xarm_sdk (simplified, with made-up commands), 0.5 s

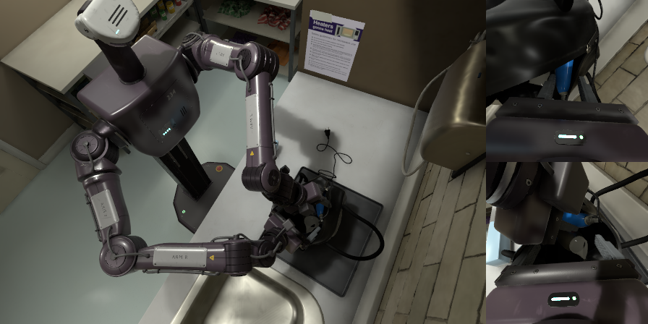R 624 4 1063, 13 83 -54, 99 -16 0, 110. L 656 59 1080, 51 32 -80, 49 65 58, 44. Base. Camera 690 -219 1907, -36 29 -89, 79 60 -12
right.set_servo_cartesian([623.6, 3.5, 1063.4, -179.9, -57.2, 80.7])
right.set_gripper_position(849)
left.set_servo_cartesian([655.8, 58.7, 1079.6, 144.1, 10.1, 135.5])
left.set_gripper_position(343)
base.move(0.0, 0.0, 0.0)

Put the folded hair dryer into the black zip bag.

right.set_servo_cartesian([623.6, 3.7, 1063.4, -179.9, -57.1, 80.8])
right.set_gripper_position(850)
left.set_servo_cartesian([638.2, 78.9, 1125.6, 146.6, 12.4, 137.8])
left.set_gripper_position(344)
base.move(0.0, 0.2, 0.0)
